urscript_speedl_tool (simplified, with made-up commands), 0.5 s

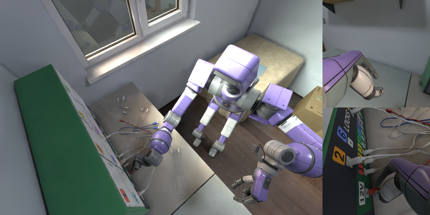R -242 957 180, -53 61 -59, -30 52 80, 0, tips 8 39 123, 16 58 126, 7 45 63, -10 44 56. L 239 704 46, -60 79 -9, 9 19 98, 13, tips 15 -27 124, 15 -67 125, 6 -44 74, -10 -40 66. Base. Camera 1006, -6 84 54, 100 7 0

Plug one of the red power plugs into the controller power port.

right: speedl(in_tool([0.000, -0.007, 0.005, 0.00, 0.00, 0.00]), a=5)
right: rq_move(255)
right: set_thumb([0.000, 0.000, 0.000])
right: set_index([0.000, 0.000, 0.000])
right: set_middle([0.000, 0.000, 0.000])
right: set_ring([0.000, 0.000, 0.000])
left: speedl(in_tool([0.000, 0.000, 0.000, 0.00, 0.00, 0.00]), a=5)
left: rq_move(220)
left: set_thumb([0.000, 0.000, 0.000])
left: set_index([0.000, 0.000, 0.000])
left: set_middle([0.000, 0.000, 0.000])
left: set_ring([0.000, 0.000, 0.000])
set_base([0.000, 0.000, 0.000])
